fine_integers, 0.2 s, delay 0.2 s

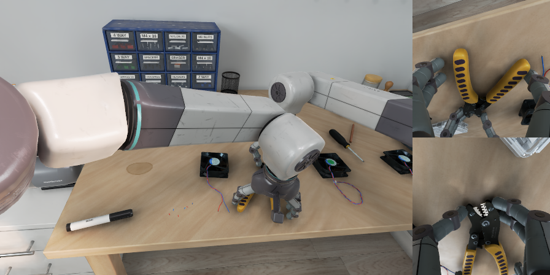R 774 -263 18, 0 0 -100, -45 -89 0, 38, tips 0 -28 145, 12 23 146, -12 32 147. L 633 -206 21, 23 -9 -97, 30 95 -2, 111, tips 0 69 145, 12 -59 147, -12 -59 147. Camera 313 -13 465, 80 -11 -59, -10 -99 4
77373,-26310,1832,30567,-7203,9,3759,0,-2755,14468,1151,2267,14561,-1152,3160,14666,63331,-20598,2084,4312,28632,-765,11098,0,6927,14516,1151,-5882,14684,-1151,-5880,14681

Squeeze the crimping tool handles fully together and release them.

77354,-26282,1840,30552,-7354,15,2277,0,-722,13776,1152,1189,14259,-1151,768,14060,63153,-21094,2131,3930,28700,-802,9213,0,6706,14513,1152,-4164,14680,-1151,-4054,14677
